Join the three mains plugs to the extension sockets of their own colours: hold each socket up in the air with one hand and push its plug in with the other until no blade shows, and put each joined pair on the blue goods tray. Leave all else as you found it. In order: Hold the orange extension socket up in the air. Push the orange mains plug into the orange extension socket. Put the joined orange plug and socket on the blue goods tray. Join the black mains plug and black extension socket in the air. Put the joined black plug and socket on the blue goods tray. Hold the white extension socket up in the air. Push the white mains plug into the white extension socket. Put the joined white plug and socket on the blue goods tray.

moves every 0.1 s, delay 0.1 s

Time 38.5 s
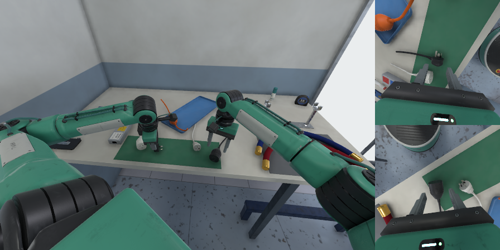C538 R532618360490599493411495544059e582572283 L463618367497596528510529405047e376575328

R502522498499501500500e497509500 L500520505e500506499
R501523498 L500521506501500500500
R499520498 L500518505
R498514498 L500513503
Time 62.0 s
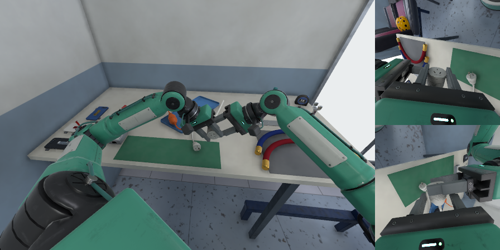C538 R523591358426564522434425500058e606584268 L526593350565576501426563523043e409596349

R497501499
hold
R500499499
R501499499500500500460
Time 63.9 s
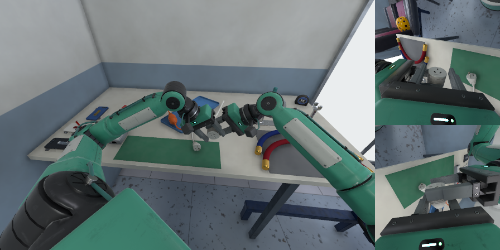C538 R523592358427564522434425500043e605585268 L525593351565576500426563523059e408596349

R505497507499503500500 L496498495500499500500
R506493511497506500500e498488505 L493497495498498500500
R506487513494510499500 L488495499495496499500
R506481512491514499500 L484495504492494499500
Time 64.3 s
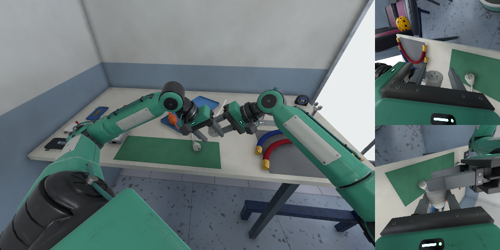C538 R525590363428565524434425507043e605580270 L523592349565576500426564520059e404594347

R505478511490516499500 L481496509490492500491
R505478510490516499500 L481497512489491500500
R506480509490516499500 L481498514489491500500
R507481508489516498500 L481500516490490502500
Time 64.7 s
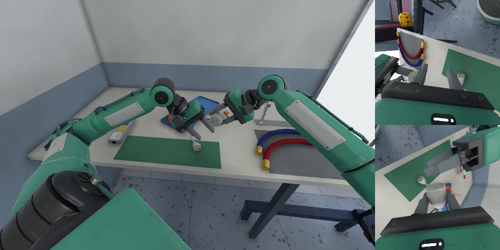C538 R527582368435570530438429533043e603570273 L515591354566575497425566501050e394587343

R506481506488515498500 L482502516490490504500
R506482504487515498500 L483505517490490505500
R507483503487514498500 L485508517491490507500
R506484502487513498500 L487510516493491509500
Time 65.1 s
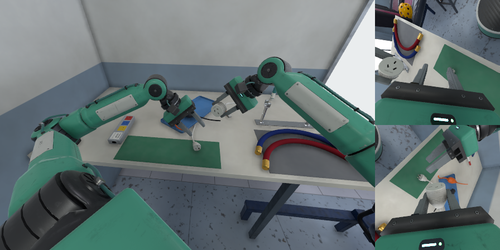C538 R530574371444577530447439559043e600559276 L508593362562578494423560480050e390582341

R506486500486513498500 L490513515494493511500
R506487498485513498500 L494516514494494512500
R506487497485512499500 L497517513495496513500
R506487497486512499500 L500518511496498514500
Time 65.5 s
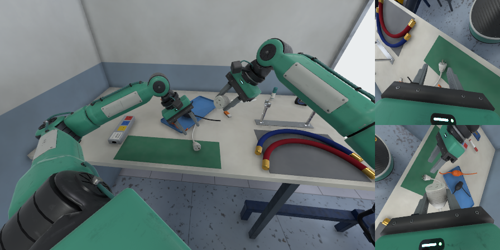C538 R532569371451584522459455579043e594550278 L504599368550586492417545467050e396585345

R506488495485512499500 L502518509497500515500
R505489493485512500500 L504519507497502515500
R505490492485511501500 L506519505497503515500
R505490492484511501500 L507518504497504514500e533508514
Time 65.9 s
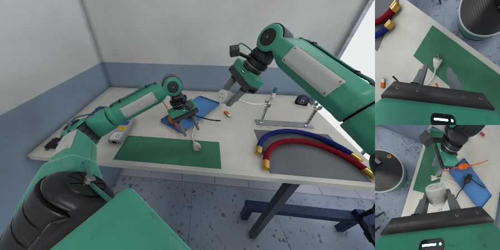C538 R535564370454588511474475593043e588544280 L505608373530594486409524466050e410592351

R505491491484511501500 L507517504497505513500e529499514
R504491490485511501500 L507515503498505512500e525494513
R504492488485511502500 L506511502499503510500e519494510
R504492487485512503500 L504507501499502507500e513495507
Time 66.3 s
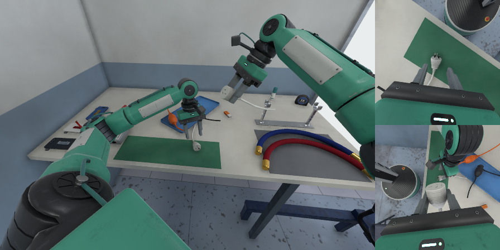C538 R536561366453588498490497599043e583541281 L509615374510598481404505472050e420590356

R504493487485512504500 L501504500e507496504
R504494487485511504500
R503494487485511504500 L500499498500500500500
R503495486485512504500
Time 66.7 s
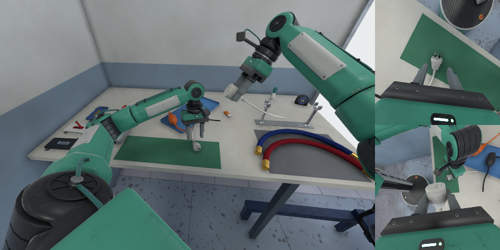C538 R538558362447584487507520598043e583541281 L509617375506598479404500473050e421589357

R504496485485512504500e507503498
R504496485486512505500
R504496485487513505500
R503496485487513505500e518508494
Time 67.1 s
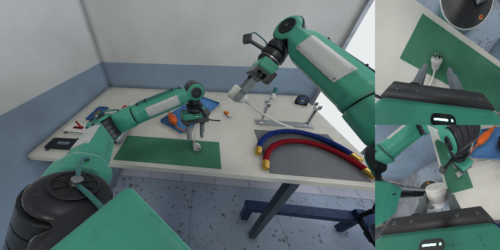C538 R539557357438576480522541588043e589544279 L509617375506598479404500473050e421589357

R503496487489510505500e515503494
R502497490492507504500e510503496
R501498494495504502500
hold
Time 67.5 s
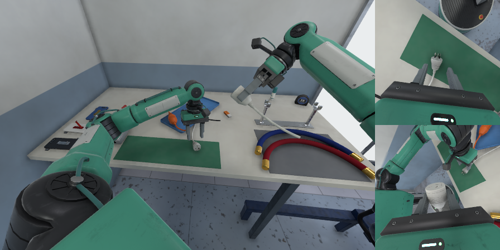C538 R540556352431569478531555578043e595546277 L509617375506598479404500473050e421589357

hold
R500499498 L501503499
L502508498e498498500
L503515496500501499500e496496500
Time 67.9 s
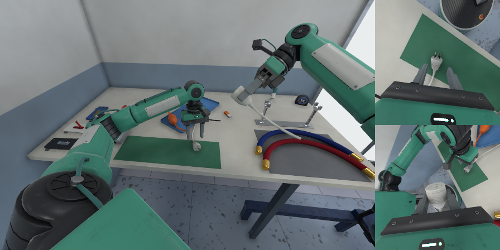C538 R541556352431569478531556577043e595546277 L509618375506598479404500473050e421589357

L503520495e495501498
L502522494500501499500e497506497
L502520494
L502514495
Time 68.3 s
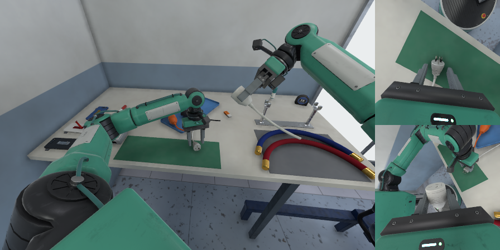C538 R541556352431569478531556577043e595546277 L510627373507598479403501474050e419590356

L501508497
hold
L500500499
L500499499501500500460
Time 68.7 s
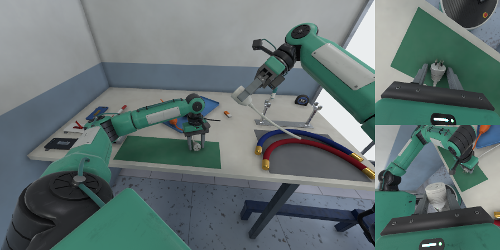C538 R541556352431569478531556577043e595546277 L511631373507598479403501474050e419591356

L500499498501500500460
L500498498500500500460
L500498499500500500490
L500499499500500500490
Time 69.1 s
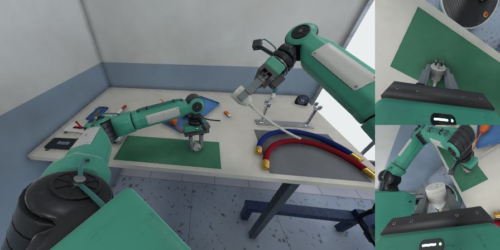C538 R541556352431569478531556577043e595546277 L511631372507598479403501474034e419591356

L500499499500500500490
hold
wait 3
R502505496498501500500 L500492499
R505512493495502501500 L501483498
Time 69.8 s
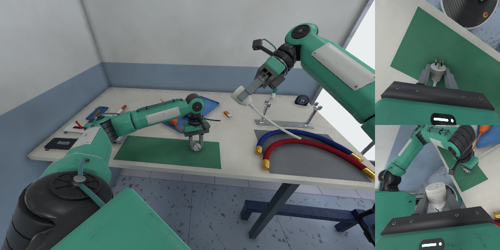C538 R541556352431569478531556577043e596547277 L511631373507598479403501474034e419591356

R510524488491504502500 L503472498501499499500
R514534484487505502500 L506464497502498498500
R516540482484505502500 L515464494505497497500
R516542481483505502500e515530490 L525469491509495494500
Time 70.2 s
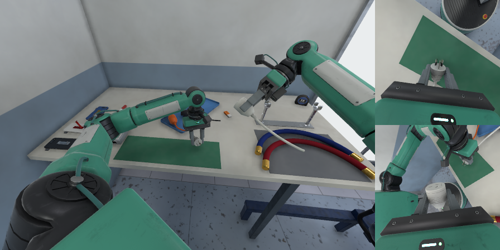C538 R545568348428563472534568565043e603558274 L512618372509598482404504472034e421588358

R516543482483506502500 L533474489512493492500
R516542482483506503500 L537477487514492491500
R516541482483506502500 L539478486515492490500
R515537484485505502500 L539478486515492490500
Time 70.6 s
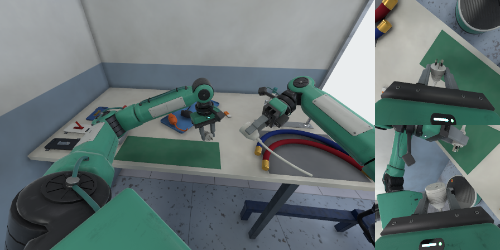C538 R552587341423552464536583543043e609572268 L527608368521598501409520465034e430588360

R510527488489504501500 L539478486514491490500
R506517492493502501500 L538479486514492490500
R503507495 L534482483512493491500
L528487480509495494500e531500504
